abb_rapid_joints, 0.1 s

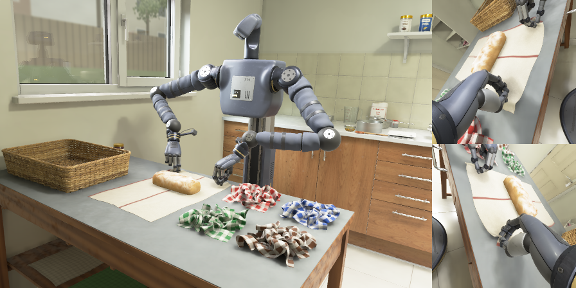R joints 30 70 -79 125 22 -33 37, 349 -204 13, 1 1 -100, 74 67 1, 0, tips 17 48 119, 23 62 124, 6 59 123, -10 40 60, -21 40 55. L joints 26 45 -73 123 16 -56 38, 360 68 13, 1 -1 -100, -74 67 -1, 0, tips 17 -51 117, 23 -61 123, 6 -56 121, -9 -41 61, -21 -40 55. Torso joints 753. Base. Camera 1492 786 463, -81 -55 -21, -56 82 4
T_ROB_R: MoveAbsJ [30.5,70.2,-78.8,125.4,22.1,-32.7,37.1], vmax, fine, tool0;
T_ROB_R: g_MoveTo 0.0;
T_ROB_R: Set_thumb [17.1,47.8,118.5];
T_ROB_R: Set_index [23.3,62.0,123.7];
T_ROB_R: Set_middle [6.0,59.1,122.6];
T_ROB_R: Set_ring [-9.7,40.3,60.3];
T_ROB_R: Set_little [-20.7,39.8,54.8];
T_ROB_L: MoveAbsJ [26.5,44.5,-72.6,123.4,15.9,-56.1,37.7], vmax, fine, tool0;
T_ROB_L: g_MoveTo 0.0;
T_ROB_L: Set_thumb [17.4,-51.1,116.7];
T_ROB_L: Set_index [23.1,-60.7,123.2];
T_ROB_L: Set_middle [6.0,-56.1,120.9];
T_ROB_L: Set_ring [-9.5,-40.7,60.8];
T_ROB_L: Set_little [-21.3,-39.7,55.3];
Set_torso [753.0];
Set_base [0.0,0.0,0.0];

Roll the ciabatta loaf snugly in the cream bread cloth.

T_ROB_R: MoveAbsJ [30.3,70.0,-79.0,124.8,22.2,-32.5,36.9], vmax, fine, tool0;
T_ROB_R: Set_thumb [16.1,43.8,120.5];
T_ROB_R: Set_index [23.3,59.0,123.7];
T_ROB_R: Set_middle [6.0,59.1,123.6];
T_ROB_R: Set_ring [-9.7,41.3,57.3];
T_ROB_R: Set_little [-20.7,39.8,52.8];
T_ROB_L: MoveAbsJ [26.5,44.4,-72.8,123.0,16.1,-56.3,37.5], vmax, fine, tool0;
T_ROB_L: g_MoveTo 19.6;
T_ROB_L: Set_thumb [15.4,-29.1,124.7];
T_ROB_L: Set_index [24.1,-64.7,126.2];
T_ROB_L: Set_middle [6.2,-64.5,125.0];
T_ROB_L: Set_ring [-10.5,-41.7,64.8];
T_ROB_L: Set_little [-21.1,-39.7,59.0];
Set_base [-0.1,0.0,0.0];
